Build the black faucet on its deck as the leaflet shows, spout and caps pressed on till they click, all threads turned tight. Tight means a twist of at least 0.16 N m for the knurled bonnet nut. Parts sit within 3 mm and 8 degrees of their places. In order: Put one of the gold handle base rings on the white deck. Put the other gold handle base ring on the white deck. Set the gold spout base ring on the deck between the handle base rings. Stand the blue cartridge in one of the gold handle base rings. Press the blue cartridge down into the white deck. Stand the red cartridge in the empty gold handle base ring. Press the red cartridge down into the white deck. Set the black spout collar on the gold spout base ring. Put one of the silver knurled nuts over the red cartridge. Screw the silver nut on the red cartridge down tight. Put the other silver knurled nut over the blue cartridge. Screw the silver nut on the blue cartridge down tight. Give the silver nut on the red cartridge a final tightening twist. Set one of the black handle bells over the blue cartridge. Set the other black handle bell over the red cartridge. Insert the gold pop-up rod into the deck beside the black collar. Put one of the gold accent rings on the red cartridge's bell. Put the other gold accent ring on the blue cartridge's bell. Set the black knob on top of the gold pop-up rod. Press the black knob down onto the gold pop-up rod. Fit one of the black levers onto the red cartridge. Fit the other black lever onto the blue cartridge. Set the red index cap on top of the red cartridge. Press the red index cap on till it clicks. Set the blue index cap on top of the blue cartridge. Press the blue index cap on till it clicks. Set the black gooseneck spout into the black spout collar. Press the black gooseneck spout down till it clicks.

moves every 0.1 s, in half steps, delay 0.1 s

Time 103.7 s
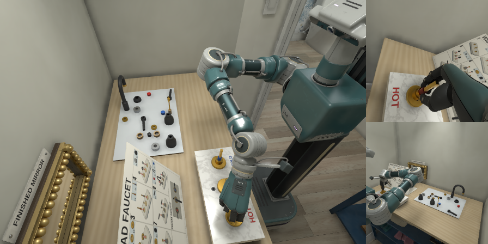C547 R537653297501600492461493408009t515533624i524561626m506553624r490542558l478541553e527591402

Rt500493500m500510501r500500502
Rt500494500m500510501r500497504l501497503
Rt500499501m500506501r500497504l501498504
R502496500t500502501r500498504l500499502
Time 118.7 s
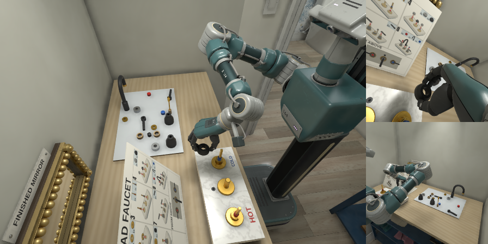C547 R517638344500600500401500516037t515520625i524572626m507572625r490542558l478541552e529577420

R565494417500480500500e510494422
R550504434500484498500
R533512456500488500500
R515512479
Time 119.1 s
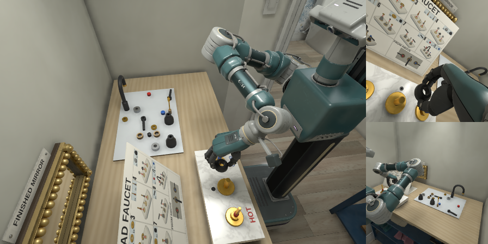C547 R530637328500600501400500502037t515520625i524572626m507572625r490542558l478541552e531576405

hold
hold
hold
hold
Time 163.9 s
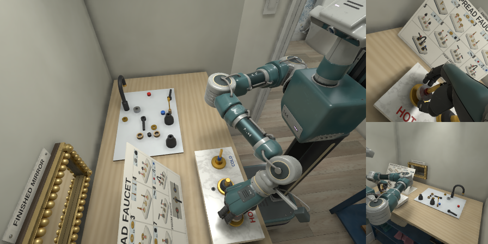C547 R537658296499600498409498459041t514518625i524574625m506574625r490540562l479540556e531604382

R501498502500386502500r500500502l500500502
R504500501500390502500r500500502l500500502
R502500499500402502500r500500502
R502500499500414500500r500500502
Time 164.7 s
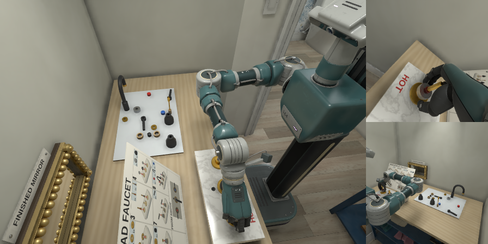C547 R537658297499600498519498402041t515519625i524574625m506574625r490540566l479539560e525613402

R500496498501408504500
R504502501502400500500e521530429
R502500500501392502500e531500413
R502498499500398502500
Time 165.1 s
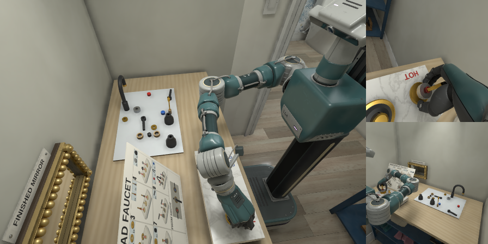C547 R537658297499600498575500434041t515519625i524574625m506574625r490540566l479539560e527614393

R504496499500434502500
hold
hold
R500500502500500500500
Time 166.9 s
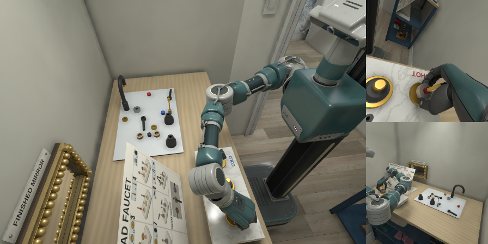C547 R537658296499600497594500467030t515525624i524570625m506570625r490540562l479540556e532614380

R501500502500588500500r500500497l500500498
R501500502498604500500
R501500502497604497500r500501497l500501498e475458578
R501500502497594497500
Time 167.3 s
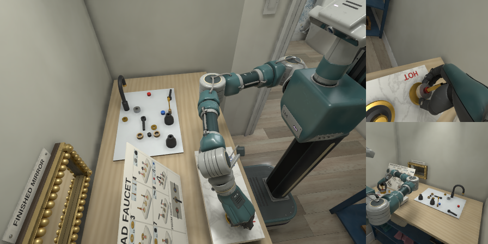C547 R537658297498600498560500420029t514525624i525570625m506569625r490540559l479540553e527611393

R502502500499582498500
R502502500498576500500t502511498i498493499r500501499l500501499e502444517
R502502500498576500500e502472511
R502500500498576500500e498514500
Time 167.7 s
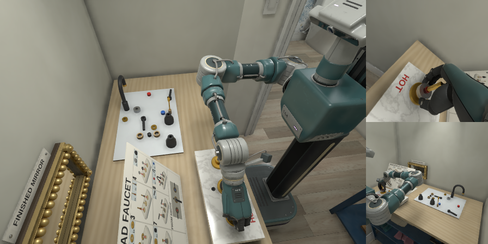C547 R537658297498600497507498400029t514525624i524570625m506569625r490541557l478541552e525599402

R500500498499578498500r499501499l500501499e496548489
R500500498499588498500e501566471
R500500498499604498500
R500500498498614500500
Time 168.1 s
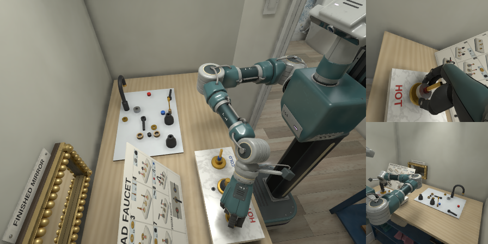C547 R538658297499600498451497413030t515525624i524570625m506569625r490542556l478542551e525605400

R499498498498616500500
R499498498498616500500e539502404
R499500498498616500500e545498406
R500498500500584500500t503514497i499496499m500497499r500501500
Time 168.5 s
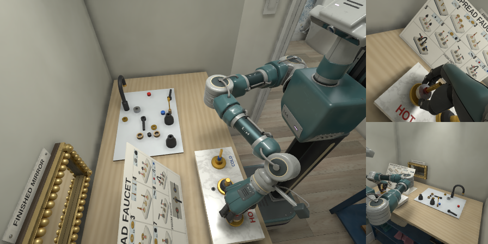C547 R538658297499600497403498475030t514523625i524568625m506568625r490542556l478542551e531607384

R500498500502540500500
hold
R498498501500502500500
hold
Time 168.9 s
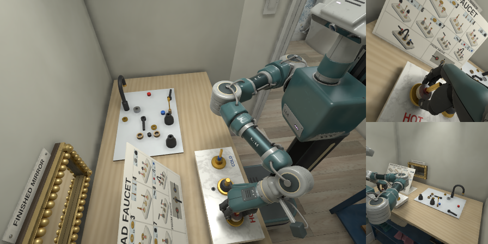C547 R538658297498600498400498503030t514523625i524568625m506568625r490543556l478542551e535607375

Rt504512498
R498500500t502506499i500498499m500498499
Rt500499500i500501500m500501500
hold
Rt500499500i500502500m500503500
Rt500499500i500503500m500503500
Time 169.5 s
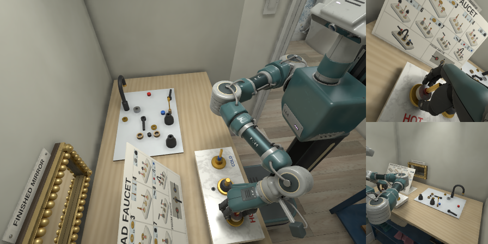C547 R537658297498600497400498503033t513521625i524569625m506569625r490543556l478542551e535607375

Rt501498500i500505500m500504500
Rt501498499m500503500
Rt501498499i500502500
Rt500499500m500501500r500499501l500499501
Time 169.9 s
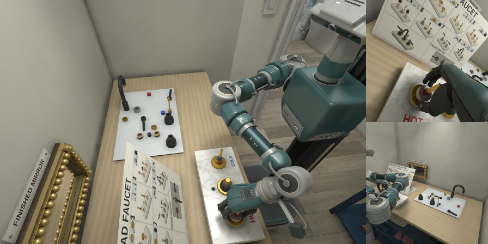C547 R537658297498600497400498503040t514518625i524574625m506573625r490543556l478542551e535607375

Rt501501500m500501500r500499502l501498504
R502500500500468500500r500498506l500499503
R502500500501424502500r500499504l501498505
R501500504501394502500l500500503e456490590
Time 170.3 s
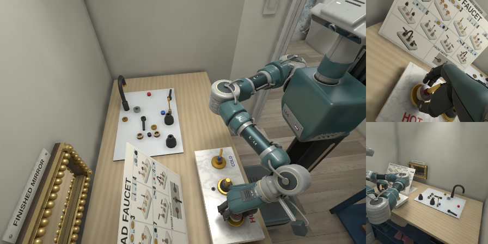C547 R537658296499600498401498489041t515518624i524574625m506574625r490541560l478541554e535607376

R501500504501386502500r500498503l500500503
R503500503501386502500r500498503l500500502e466502593
R504498501501388502500r500499503
R504500501500396500500
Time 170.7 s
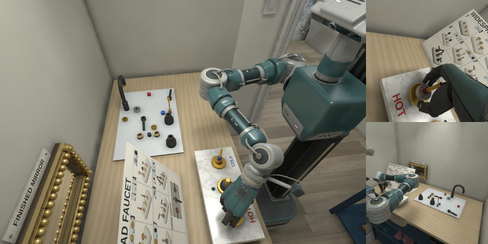C547 R537658297498600498438497422041t515519624i524574625m506574625r490539564l478540558e527606393

R502502500500406500500r500501502l501500501
R500498500500414500500
R500498498500416502500e498514510
R502498499500418500500l500499501e501520494
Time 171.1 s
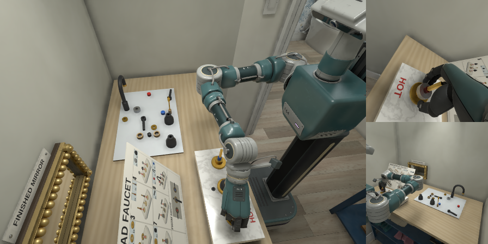C547 R537658297498600498498498400041t515519624i524574625m506574625r490540565l479540559e525608402

R502498499500416502500
R502496499501410502500
R502500499501402502500e519534435
R502500499501394502500e527502420
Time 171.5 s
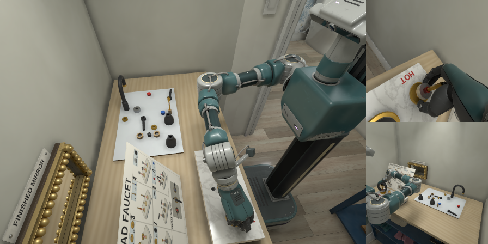C547 R537658297498600498555499417041t515519624i524574625m506574625r490540566l478539560e526614398

R502500500501390502500
R502498500500418502500e533490421
R504498499500460500500
hold
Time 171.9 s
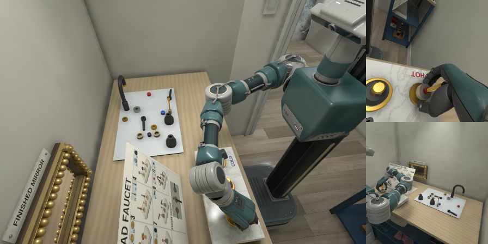C547 R537658296499600497594500466041t515519624i524574625m506574625r490540566l478539560e532614382

hold
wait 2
Rt500504500i500497500m500497500
Rt500505500i500496500m500495500
Ri500496500
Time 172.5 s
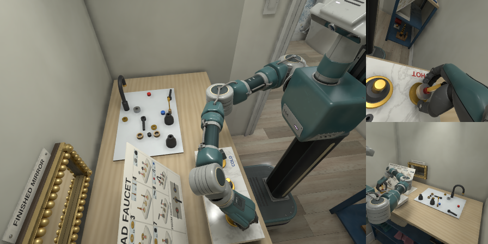C547 R537658296499600497594500467039t515519624i524573625m506574625r490540566l478539560e533613380

Rt500504500i500496500m500496500
Rt501500500i499500500m501500500
Rt501504499i499498499m500498499r500500499l501500499
Rt501509498i499496499m500496498r500500497l501500497
Rt501511498i500495499m500495498
Rt500510498r500500497l501500497
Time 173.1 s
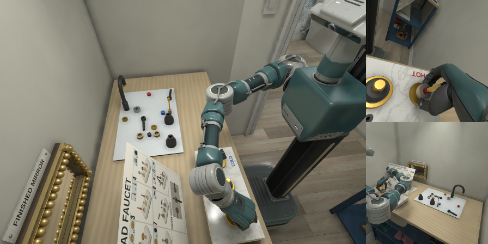C547 R537658296499600497594500467032t515524624i523570625m506570625r490540565l479539559e533613380

Ri500494499m500495499r500500497l501500497
R501500502500514500500
R501500502500554500500r500500497l500500498
R501500502498590500500t501510498i499495499r500501497l500500498e463492588
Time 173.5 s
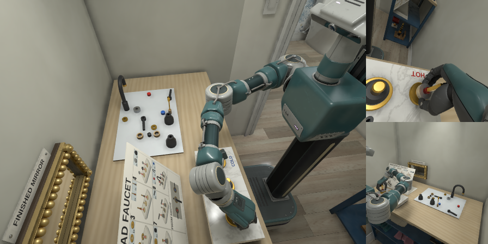C547 R537658296498600498592501460031t514524624i524570625m507570625r490540561l479539555e532614381

R501500502499604498500
R501500502497602497500r500501498l500501498
R502502500497592497500e485444554
R502502500498582500500
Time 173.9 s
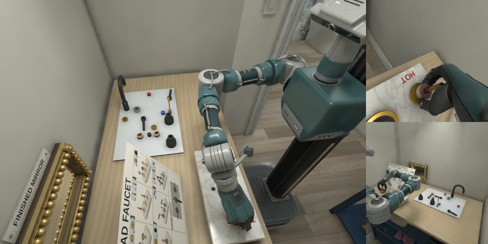C547 R537658297498600498544499410031t514524624i524570625m507570625r490541558l479540552e526610397

R500502500500576500500m499494498r499501499l500501499e503430515
R502502500499576498500e503470507
R500502500499578498500e500512500
R500500500499578498500t502510498r500502499l500501499e498548489
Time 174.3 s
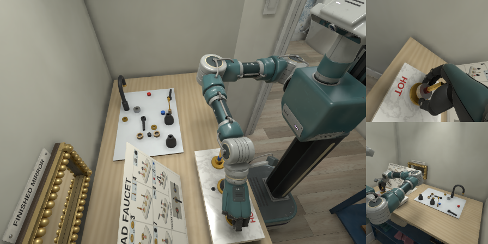C547 R538658297499600497492497400030t514524624i524570625m506570625r490541557l478541551e525598402

R500500498498590500500e501556469
R500500498498606500500
R500500498498616500500
R500500498499616498500
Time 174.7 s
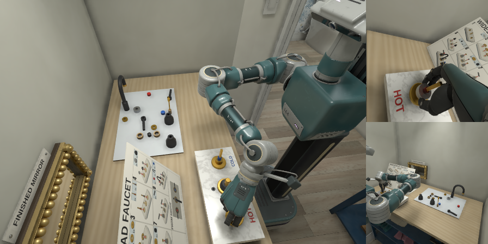C547 R538658297499600497433497426030t515524624i524569625m506568625r490543556l478542550e526605397

R499498498499616498500e538506406
R499500498500614498500m501497499e548494402
R500498500502582500500
R500498500502538500500
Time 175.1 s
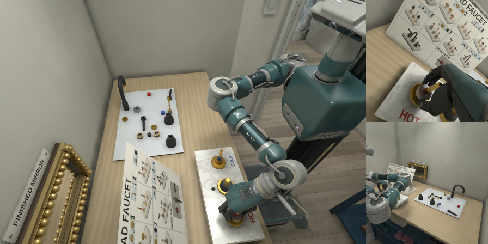C547 R538658297499600497400499495030t513523624i524568625m506568624r490543556l478542550e533606379

Rt505512498i499498500
hold
Rt504510499m500498500
Rt501504500i500499500m500499500
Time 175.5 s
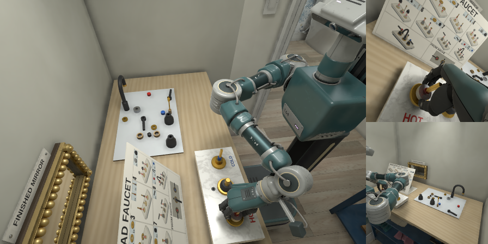C547 R538658297498600497400499503031t514522624i523568625m506568624r490543556l478542550e535606375

R500500500t499500500i501500500m500501500
Rt499499500i500501500
Rt500499500i500502500m500502500
Rt500499500i500503500m500503500
Rt500499500i500503500m500503500
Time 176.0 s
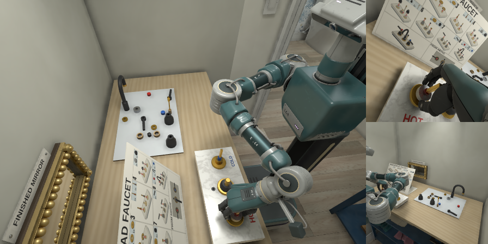C547 R537658297498600497400498503035t513519625i524569625m506569625r490543556l478542550e535606375

Rt500499499
hold
hold
R502500500500498500500t501500500i500501500m500501500r500499502l500499501
R502500500500464502500t502501500i500502500m500502500r500498506l501498505
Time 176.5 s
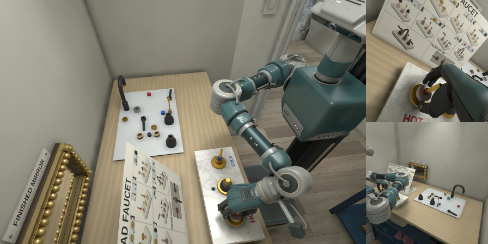C547 R537658297499600498400499503039t513518624i524572625m506572625r490543556l478542550e535606375

R502500500501420502500r500499504l500498504
R501498504501394502500r500497504l501499506e457516588
R501498504501386502500r500498504
R501500502501386502500m500500501l501500504
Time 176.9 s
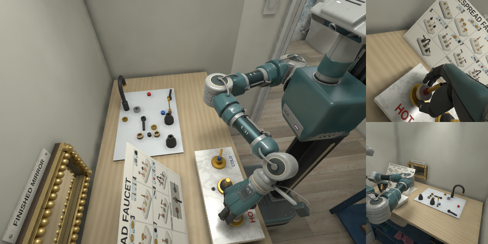C547 R537659296499600498413498450040t514519624i524574625m506574625r490540561l478539556e530606385

R502498500501388502500t501500501e475504578
R502500500500398500500r500500502
R502500500500408500500r500501501
R502500500500416500500r500501501
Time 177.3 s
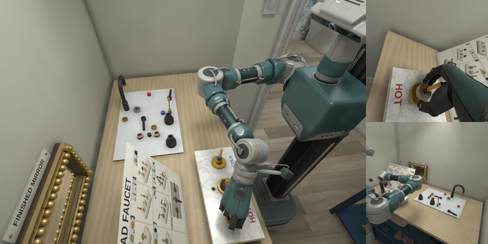C547 R537659297498600498470498405040t515519625i524574625m506574626r490539565l479539559e525608400

R500498498500420502500r500501501
R500498500500422502500e499486494
R502498500500420502500
R500496498500414502500
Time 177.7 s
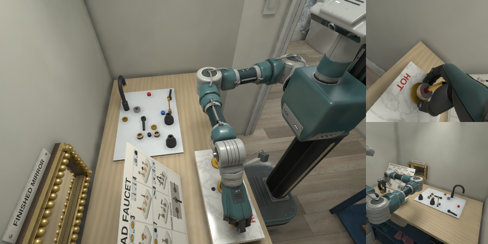C547 R537658297498600498526498403040t515519625i524574625m506574626r490540566l479539559e525610402

R504500499502404500500
R502500500501396502500e525512420
R502500499501390502500e536486398
R502498499501414502500
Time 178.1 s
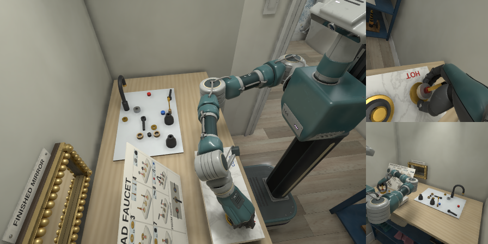C547 R537659297499600497581500441040t515519625i524574625m506574626r490540566l479539559e528615391

R504496499500454502500
hold
hold
hold
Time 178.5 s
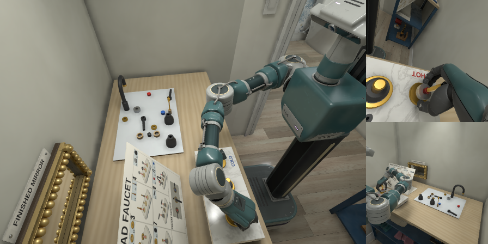C547 R538658296499600497595500468040t515519625i524574625m506574626r490540566l479539559e532613380

hold
Rt500504500i500497500m500496500
Rt500506500i500495500m500494500
Rt500506500m500494500
Rt500506500i500495500m500499500
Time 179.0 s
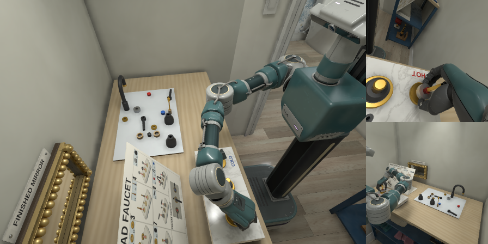C547 R537658297498600497595501467033t515523625i524571625m506570626r490540566l479539559e532613380

Rt500504499i500499500m500498499
Rt500508498i499497499m500495498r500500498l500500499
Rt501512497i499495499m500493498r500500497l500500497
hold
Ri500493499m499492498r500500497
Rt501512497r500500497l501501498
R501500502500510500500l501501498
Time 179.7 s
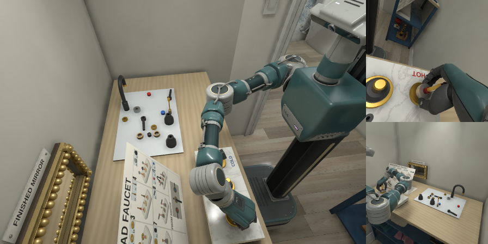C547 R537658296498600497594501467030t515524625i524570626m507570626r490540563l479540557e532613380

R501500502500550500500r500500497l501501498
R500500502498590500500l500500498e463496586
R501500502499606498500m500494498r500501497l500500498
R501502502499602498500
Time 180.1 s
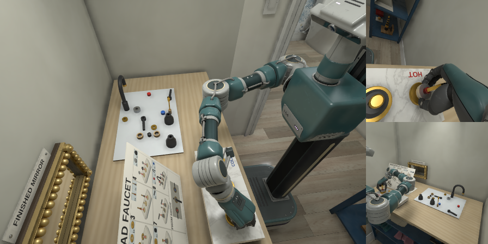C547 R537658296498600498580500440030t515524624i524570626m506569626r490540559l479541554e528613389

R502502500499592498500r500501498l500501498e486436558
R502502500496584499500
R501502502498578500500e501438523
R502502500498574500500t502512498r499501499e500482510
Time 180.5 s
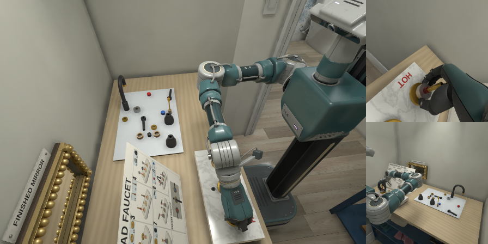C547 R537658297498600498526498403030t515525624i524570626m506569626r490541557l478541552e525601401

R502502500499576498500e498518500
R500502498499578498500e498546489
R500502498499590498500e501574471
R500500498500604498500
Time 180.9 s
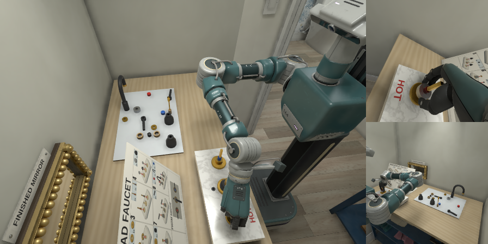C547 R538658297499600497474497404030t515525624i524570626m506569626r490542556l478542551e525602401

R500500498498614500500
R500500498498616500500
R500500498498616500500e537504404
R499500498500616498500e546498402
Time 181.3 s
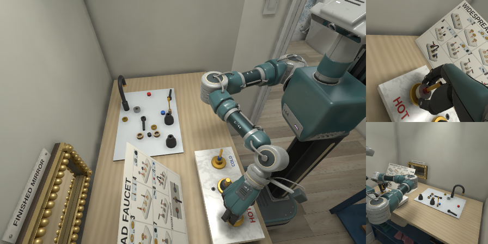C547 R538658297499600497415497447030t515524625i524569626m506568625r490542556l478542551e528609389

R499498498500586500500t503513497i498495498r500501499
R500498500502542500500
hold
Rt505514497i500497499m500496498
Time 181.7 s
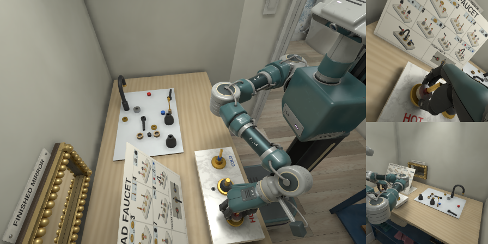C547 R538658297498600497400498503030t513522625i523568625m506568625r490543556l478542551e535609375

Rt504513498m500497499
Rt501506499i500499500m500499500
R500500500t499500500i499500500m500500501
Rt499499500i499501500m500501500
R500500500t500499500i500502500m500502500
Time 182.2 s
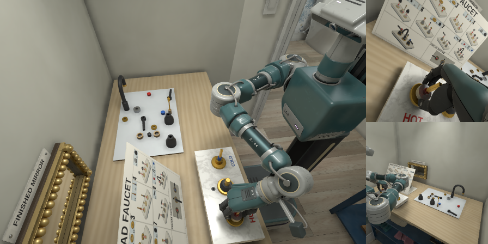C547 R538658297498600497400498503032t514521625i523569625m506568626r490543556l478542551e535609375

Rt500499500i500503500m500503500
R502500500500500500500t500497500i500504500m500504500
Rt501497500i500502500
hold
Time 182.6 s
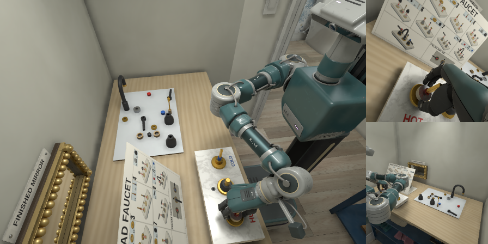C547 R537659297498600498400498503038t514518625i523571625m506571626r490543556l478542551e535609375

Rt501500499m500502499r500498502l500499502
R502498500500498500500t500502499i501501500r500499504l501497503
R502500500500468500500t500502500m500502500r500497505l500498505
R502500500501424502500r500499506l500499503e467488560
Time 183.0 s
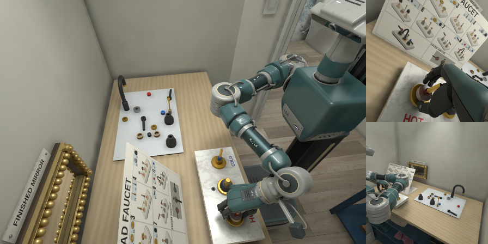C547 R537659296498600498400498501040t515518624i523573625m506574625r490541559l479539554e535609375

R501500504501396502500i500501500l500500502
R501498504501386502500r500501503l501500502
R503500505502386500500r500500502
R503500503501388502500r500500502l501500502
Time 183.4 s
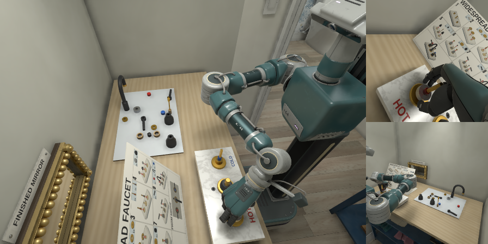C547 R537659297498600498424497435041t515519625i524574625m506575625r490540564l479539557e528607389

R502500500500394502500r500500502l500500502
R502500499500404500500
R500498498500412500500
R502498499500416500500e499500506
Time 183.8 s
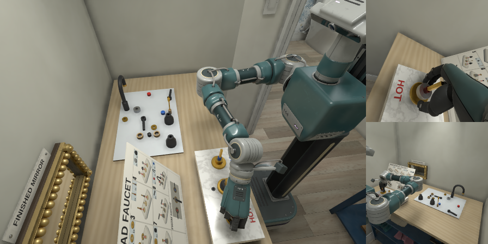C547 R537659297498600498485498401041t515519625i524574625m506575625r490540566l478539559e525610402

R502500500500418502500e501504494
R500498500500416502500
R502500499501410502500
R502500499501402502500e519530435
